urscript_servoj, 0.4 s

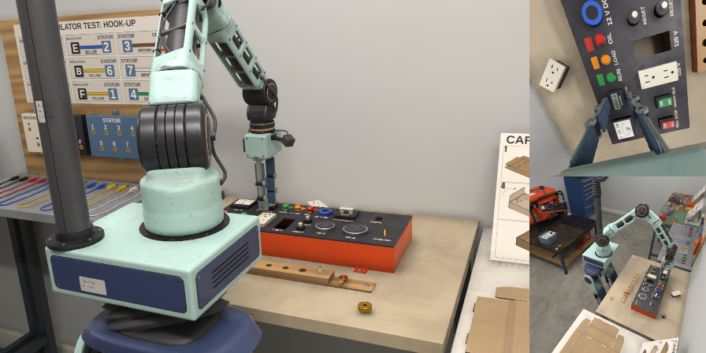R joints -27 46 -21 96 23 43 84, 548 100 86, 0 0 -100, -100 0 0, 37. Torso joints 417. Base. Camera -700 -516 560, 86 43 -28, 43 -90 -6
servoj([-0.4638, 0.7969, -0.3744, 1.6722, 0.3932, 0.7457, 1.4708])
rq_move(187)
set_torso([0.417])
set_base([0.000, 0.000, 0.0000])

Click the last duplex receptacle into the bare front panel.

servoj([-0.4451, 0.7728, -0.3762, 1.6339, 0.3631, 0.8029, 1.4269])
set_base([0.000, 0.000, -0.0001])
